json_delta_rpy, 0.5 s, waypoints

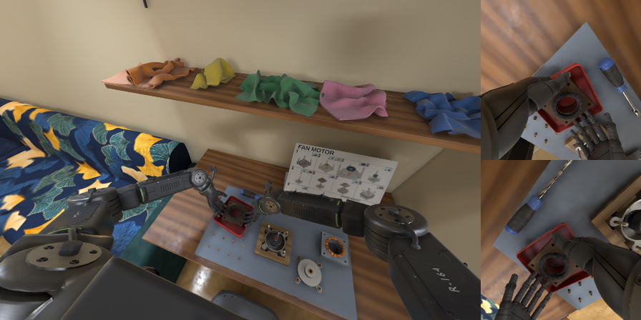R 454 135 107, 0 93 -37, 0 -37 -93, 18, tips 58 74 73, 25 100 98, 5 108 103, -16 100 99, -38 91 81. L 454 194 108, 0 -93 -37, 0 -37 93, 19, tips 58 -74 73, 25 -101 97, 5 -108 103, -16 -101 98, -37 -88 85. Base. Camera 132 29 753, 66 23 -71, 33 -94 0

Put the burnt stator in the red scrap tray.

{"right": {"position": {"x": -1.0, "y": 1.4, "z": 1.4}, "rotation": {"roll": 1.4, "pitch": 0.1, "yaw": -0.1}, "grip": 0.24, "thumb": {"thumb_x": 0.2, "thumb_y": 0.2, "thumb_z": 0.0}, "index": {"index_x": 0.9, "index_y": 7.2, "index_z": -4.4}, "middle": {"middle_x": -0.9, "middle_y": -4.0, "middle_z": 2.1}, "ring": {"ring_x": -1.1, "ring_y": 7.2, "ring_z": -4.3}, "little": {"little_x": -0.1, "little_y": 0.1, "little_z": -0.1}}, "left": {"position": {"x": -1.2, "y": -2.1, "z": 1.5}, "rotation": {"roll": -1.5, "pitch": 0.0, "yaw": 0.1}, "grip": 0.08, "thumb": {"thumb_x": 0.3, "thumb_y": 0.1, "thumb_z": 0.0}, "index": {"index_x": 1.9, "index_y": -7.0, "index_z": -4.5}, "middle": {"middle_x": -0.5, "middle_y": 9.3, "middle_z": 4.2}, "ring": {"ring_x": -1.0, "ring_y": -7.1, "ring_z": -4.4}, "little": {"little_x": -0.9, "little_y": -2.5, "little_z": -2.3}}}
